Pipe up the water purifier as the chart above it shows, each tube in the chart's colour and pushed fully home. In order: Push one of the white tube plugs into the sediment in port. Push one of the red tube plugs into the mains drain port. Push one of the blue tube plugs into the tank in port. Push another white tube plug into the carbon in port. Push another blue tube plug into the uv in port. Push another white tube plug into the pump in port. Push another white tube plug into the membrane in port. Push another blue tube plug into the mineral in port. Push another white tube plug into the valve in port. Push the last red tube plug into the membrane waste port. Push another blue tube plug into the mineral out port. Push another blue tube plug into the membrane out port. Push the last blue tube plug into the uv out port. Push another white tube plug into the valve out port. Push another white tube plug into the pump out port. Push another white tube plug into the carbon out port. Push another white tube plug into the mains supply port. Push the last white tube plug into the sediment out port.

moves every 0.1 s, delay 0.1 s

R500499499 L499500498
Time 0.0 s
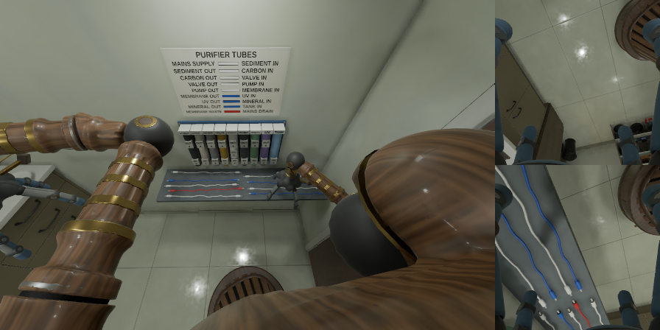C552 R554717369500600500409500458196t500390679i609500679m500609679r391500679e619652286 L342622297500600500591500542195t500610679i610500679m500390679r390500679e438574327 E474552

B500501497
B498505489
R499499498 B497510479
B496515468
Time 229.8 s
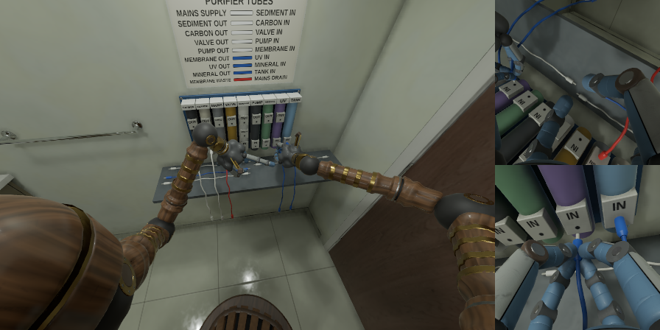C544 R547651432476542587555580477008t500486679i515501679m500513679r487500679e637598300 L497640390546583532480545413025t500522679i644500659m500478678r354500658e414659319 E515544

R498499507
R498499506
R499498504
R500499503500501500500t500516490i476499485m500477485r523500485
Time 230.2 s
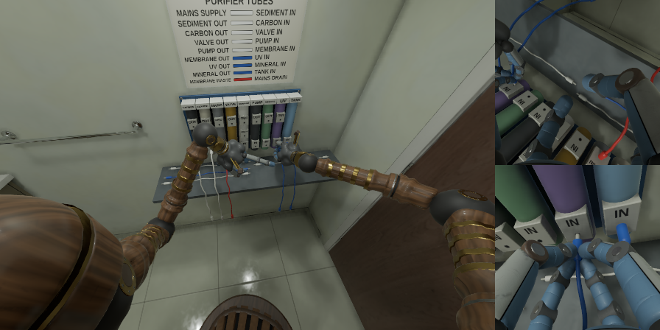C544 R546651436475542587555580477008t500486679i515501679m500514679r487500679e635597302 L497640390546583532480545413025t500522679i644500659m500478678r354500658e414659319 E515544

Rt500518489i473499483m501474483r525500483
R500499502t500519488i470499481m501471481r528500481
Rt500520487i469499479m500470479r529500480
hold
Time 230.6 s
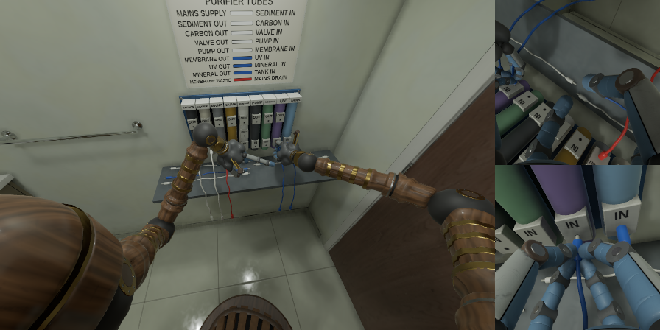C544 R546651437476542587555580476008t500487679i514501679m500514679r487500679e634597303 L497640390546583532480545413025t500522679i644500659m500478678r354500658e414659320 E515544

hold
R499500506
R498500510
R498499512
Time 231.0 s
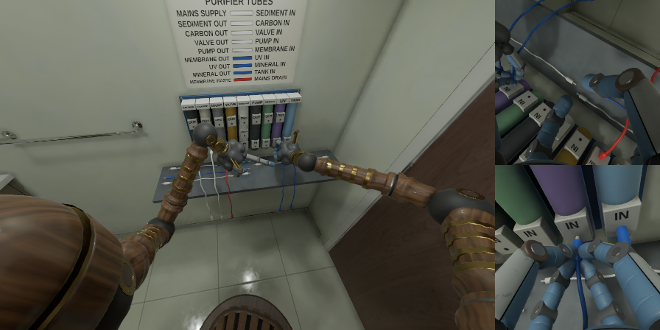C544 R546651438476542587555580477007t500487679i514501679m499514679r487501679e633597303 L497640390546583532480545413025t500522679i644500659m500478678r354500658e414659320 E515544

R498499515
R498499517 L500500500
R499500515
R499500513
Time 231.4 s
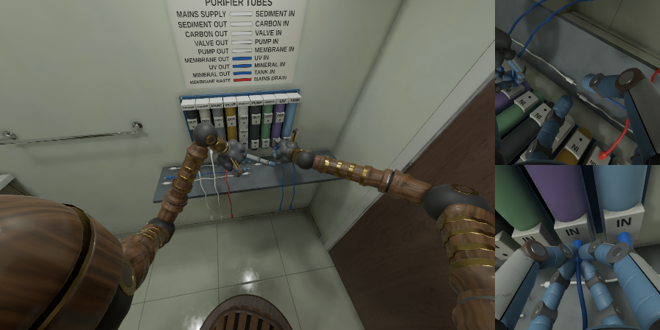C544 R545651441476543587555580476007t500488678i514503679m498515679r487501679e631596306 L497639391546583533480545413025t500522679i644500659m500478678r354500658e414659321 E515544

R500500508
R501501503
R501500498
R500500498
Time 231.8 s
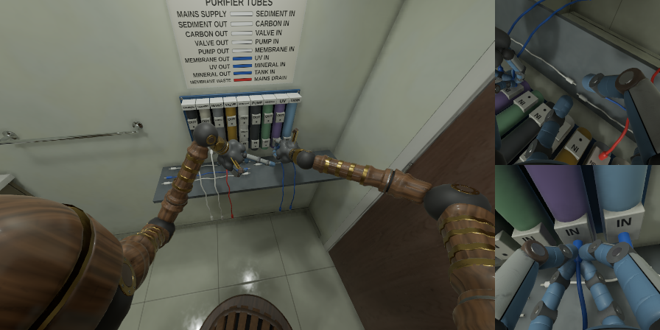C544 R545651440476543587555580476007t500488678i514502679m498514679r487501679e632595306 L497640391546583532480545413025t500522679i644500659m500478678r354500658e414659320 E515544

hold
R499500499
hold
Rt500519488i471498480m501470480
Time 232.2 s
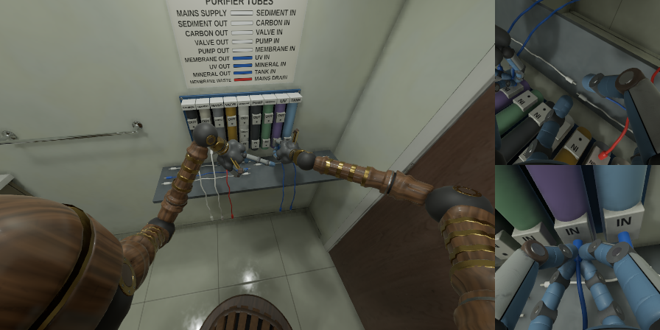C544 R546651439476542588555580476007t500487678i514502679m499514679r487501679e633596304 L497640390546583532480545413025t500522679i644500659m500478678r354500658e414659319 E515544

Rt500511492i480498486m501480486r519499486
R500500499t500495498i500498496m501500496r499499496
Rt500485501i514498500m501514500r485500500
Rt500484501i516499501m501517501r483500501
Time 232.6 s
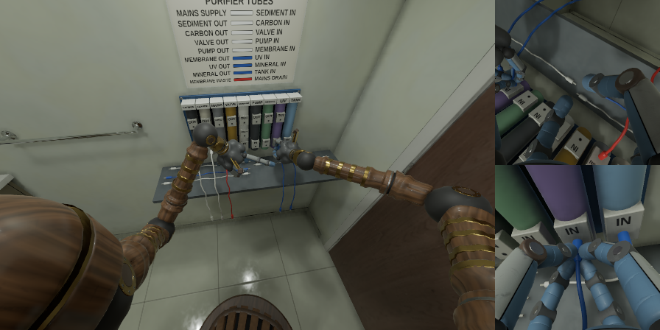C544 R546651439476542588555580476010t500485678i515501678m499514678r486500678e632596304 L497640390546583532480545413025t500522679i644500659m500478678r354500658e414659319 E515544

Ri515499501m501515502r485500502
Rt500496500i506500501m500506501r494500501
hold
hold
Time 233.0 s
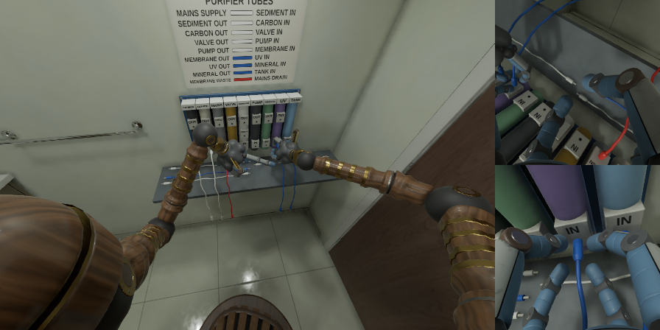C544 R545651439476542587555580476041t500470679i531500678m500530679r470500678e633596304 L497640390546583532480545413025t500522679i644500659m500478678r354500658e414659319 E515544

Rt500501500i499500500
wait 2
R500498499 L501499499500501500500
R501496498 L506500497501505501500e494494505
R502494496 L513502496501510501500e485488510
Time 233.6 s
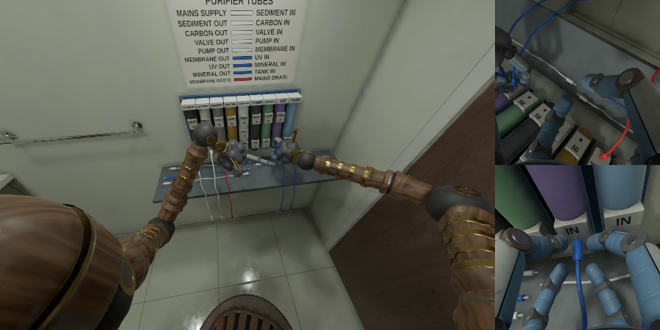C544 R545651439476542587555580476040t500470679i530500679m500530679r470500679e633596304 L497640390546583532479545413025t500522679i644500659m500478678r354500658e414659319 E515544

R504489492 L523504493502518502500e480480516
R506482488 L531506491502525502500e488479520
R511471482 L537507489502530503500e502482522
R515463475 L541508488502532504500e512481527
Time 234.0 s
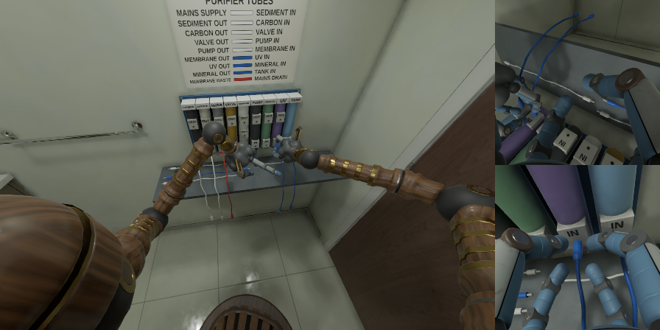C544 R548645435476542587555580476040t500470679i530500679m500530679r470500679e636592302 L509642386551584519452546425025t500522679i644500659m500478678r354500658e408651326 E515544

R521458466501500501500 L540509490501531506500e517475533
R526457459501500503500 L535511494498530510500
R530459455501500504500e535478457 L528513498495527515500
R531462452501500505500e534483451 L523516501493523519500
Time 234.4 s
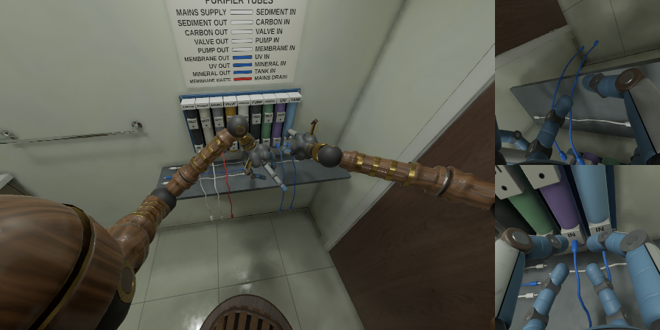C544 R558626419476540588553582477040t500470679i530500679m500530679r470500679e649580290 L525647382543590494418536457025t500522679i644500659m500478678r354500658e415640340 E515544

R531467452501500506500e531487448 L518519504493520520500
R529470456501500505500e526486450 L513522506494517519500
R521477467501500504500 L508527507496512515500e530469520
R512484479 L503531509498507509500e514471515
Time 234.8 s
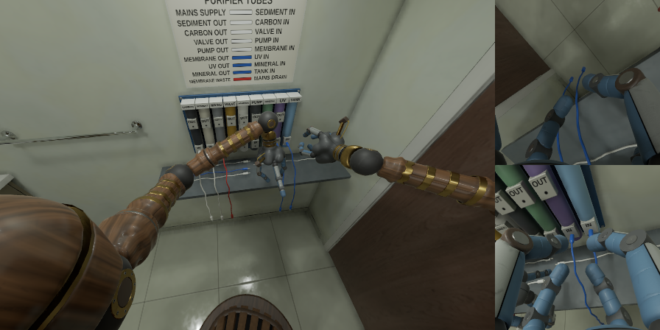C544 R570612400474537589546586478040t500470679i530500679m500530679r470500679e662573267 L531657384510597476402506482025t500522679i644500659m500478678r354500658e433623355 E515544

R504492490500500501500 L496531515499503504500e501476510
R499497497 L492527520e497480508
L489519525e498487505
L488512529e501493502
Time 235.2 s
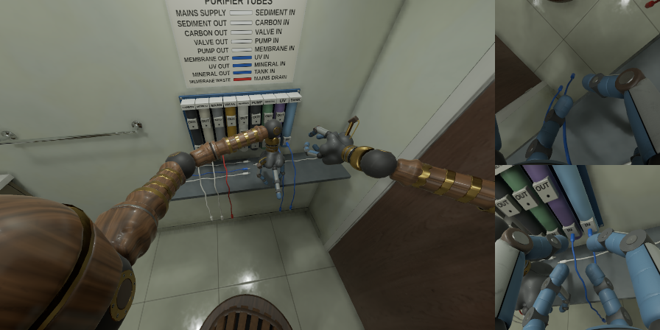C544 R572609396473536589545587478040t500470679i530500679m500530679r470500679e665571260 L530671391503596474401499486025t500522679i644500659m500478678r354500658e436611360 E515544

L489507529
L489506528
L489505525
L490505521
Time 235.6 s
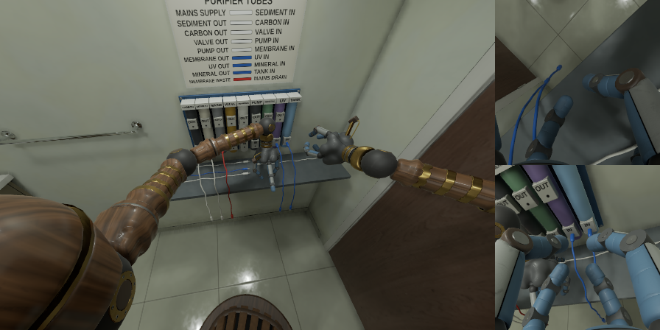C544 R573609396473536589545587478040t500470679i530500679m500530679r470500679e665571260 L525674405503596473401500486025t500522679i644500659m500478678r354500658e437609361 E515544

L493507514
R499499499 L496508508
L498508504
L498507501
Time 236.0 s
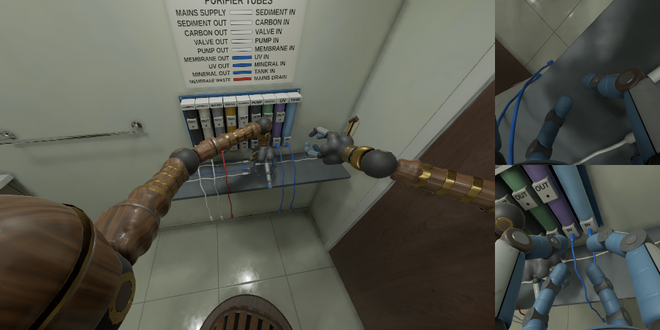C544 R573609396473536589545587478040t500470679i530500679m500530679r470500679e665571259 L523678411503596474401500486025t500522679i644500659m500478678r354500658e440608362 E515544

L499505498
L500503496
L501501493
L502499489
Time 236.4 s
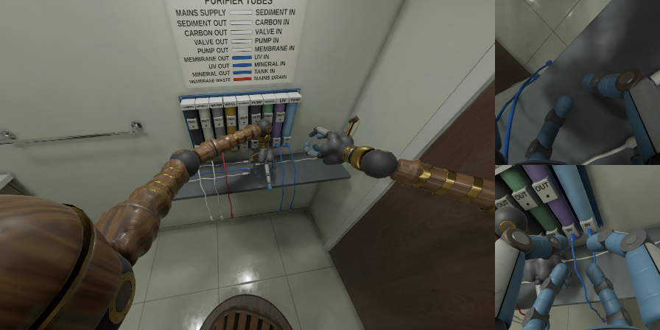C544 R573610396473536589545587478040t500470679i530500679m500530679r470500679e665571259 L523680410503597474401500486025t500522679i644500659m500478678r354500658e440609361 E515544

L504499485e498501499
L505499483
L506498481
L507499478
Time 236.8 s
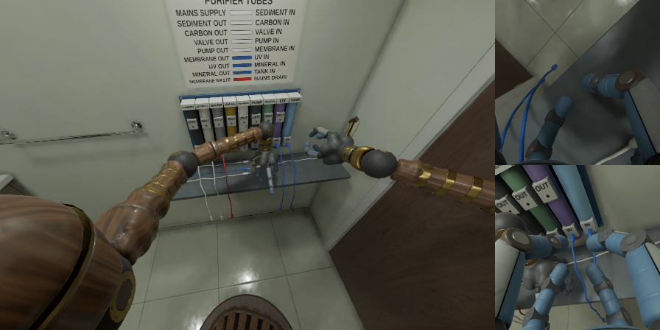C544 R573610396473536589545587478040t500470679i530500679m500530679r470500679e665571259 L525680404503597475401500486025t500522679i644500659m500478678r354500658e438611361 E515544

L507500476
L507500475
L508499474
L508499474
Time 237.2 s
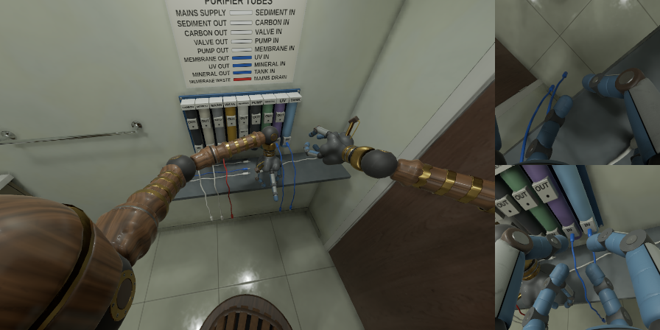C544 R573610396473536589545587478040t500470679i530500679m500530679r470500679e665571259 L529680393503597475401500486025t500522679i644500659m500478678r354500658e436614359 E515544

L508499475e500504498
L508499476
L506496481
L504493486
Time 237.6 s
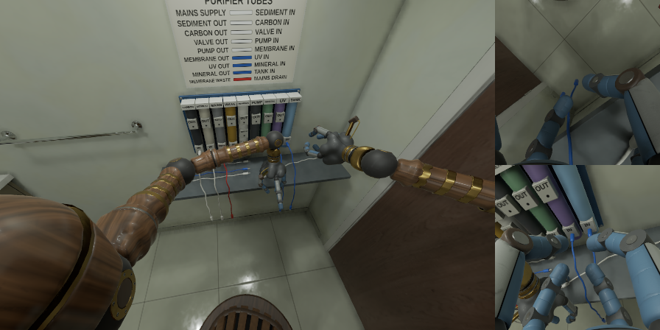C544 R573609396473536589545587478040t500470679i530500679m500530679r470500679e665571260 L533680383503597475401500486025t500522679i644500659m500478678r354500658e435617358 E515544

L502484493500499500500
L500475498500497500500
L498463503500492501500e499481508
L497456505501485502500e494465513
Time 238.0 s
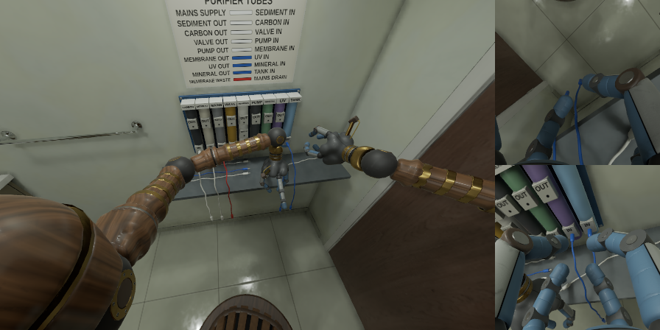C544 R573609396473536589545587478040t500470679i530500679m500530679r470500679e665571260 L534671380504597475402499482025t500522679i644500659m500478678r354500658e435616358 E515544

L496455507501478503500e493467511
L494462509501472504500e494479506
L493476511502469504500e495489503
L493488512502467504500e495495501
